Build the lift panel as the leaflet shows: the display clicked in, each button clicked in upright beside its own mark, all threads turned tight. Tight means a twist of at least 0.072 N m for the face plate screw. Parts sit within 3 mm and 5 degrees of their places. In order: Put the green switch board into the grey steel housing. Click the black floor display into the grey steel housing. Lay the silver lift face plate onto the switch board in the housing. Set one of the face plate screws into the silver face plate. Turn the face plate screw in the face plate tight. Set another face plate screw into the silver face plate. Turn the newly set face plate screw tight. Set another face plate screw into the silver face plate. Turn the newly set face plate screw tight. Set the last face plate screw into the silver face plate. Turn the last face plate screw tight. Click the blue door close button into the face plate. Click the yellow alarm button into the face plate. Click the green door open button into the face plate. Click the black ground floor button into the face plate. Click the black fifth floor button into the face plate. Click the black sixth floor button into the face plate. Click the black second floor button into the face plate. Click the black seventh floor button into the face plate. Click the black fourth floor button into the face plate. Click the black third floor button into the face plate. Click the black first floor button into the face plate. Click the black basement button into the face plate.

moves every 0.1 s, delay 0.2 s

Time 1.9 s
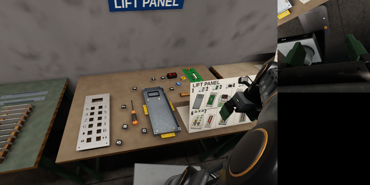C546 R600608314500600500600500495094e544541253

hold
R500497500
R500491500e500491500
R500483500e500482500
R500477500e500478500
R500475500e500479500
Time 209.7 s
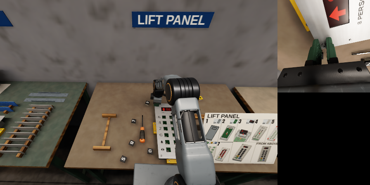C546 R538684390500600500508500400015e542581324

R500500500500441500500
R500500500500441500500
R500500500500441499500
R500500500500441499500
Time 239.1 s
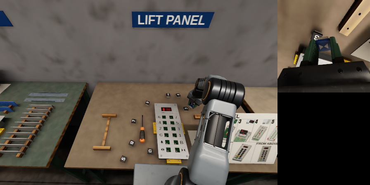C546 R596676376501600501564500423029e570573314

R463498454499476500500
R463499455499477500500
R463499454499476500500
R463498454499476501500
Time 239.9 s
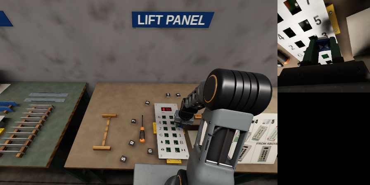C546 R564674337500600501599500483029e555551293

R492500491500494501500
hold
R500500500
hold
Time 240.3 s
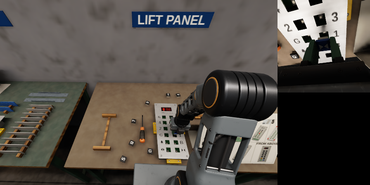C546 R560674331500600501600500494029e553549290

B499500500
B490500500
B475500501
B462500502
B455500502
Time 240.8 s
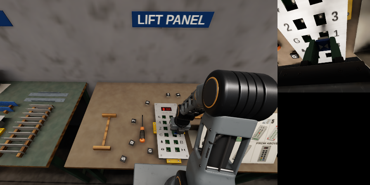C546 R560674331500600500600500493029e553549287

B458500502
B470500502
hold
hold
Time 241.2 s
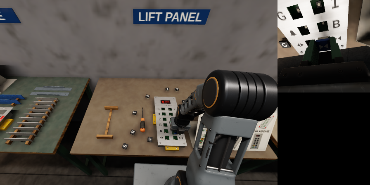C546 R560674332500600501600500493029e553549290

R500501502499500500500
hold
R500499499
hold
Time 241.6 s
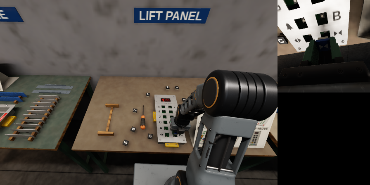C546 R560674331500600500600500493029e553549290

hold
hold
R500506499
R500511499
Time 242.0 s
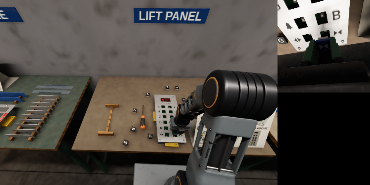C546 R560674331500600500600500493029e553549290

R500508499
hold
hold
hold
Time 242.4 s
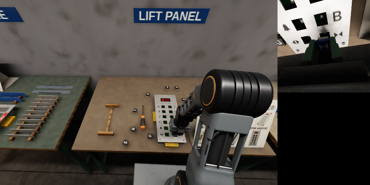C546 R560677331500600500600500493029e553551293

R502505501500499500500
R503510501500498500500
R503511501500498500500
R501510500
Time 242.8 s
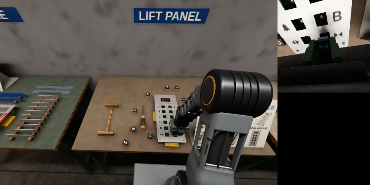C546 R560678331500600500600500494029e554552295

R500509500
R500508500
R500506500
R500504500
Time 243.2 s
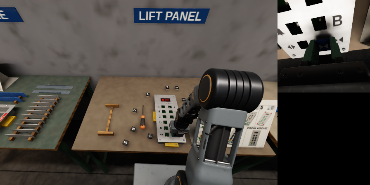C546 R561683331500600500600500496029e555554299

R500505500
R500506500
hold
hold
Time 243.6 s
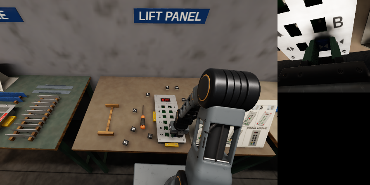C546 R561683331500600501600501496029e555555300

R500503500499500500510
R500501500499500500507
R500500500
hold
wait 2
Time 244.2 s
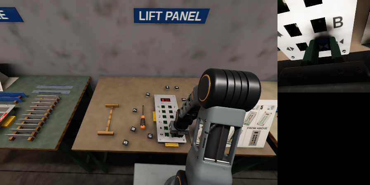C546 R561683331499600501600501496035e555555299

hold
hold
R500493500
R500486500
R500483500
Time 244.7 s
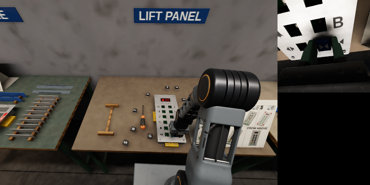C546 R561682331499600500600501496036e554554298

R500485500
R500491500
hold
R500500500
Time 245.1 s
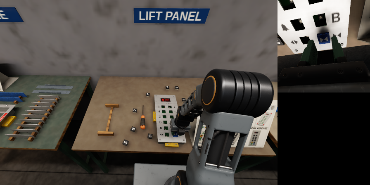C546 R561676331500600500600500496036e554551293

hold
B501500500
B509500500
B523500499
B533500499
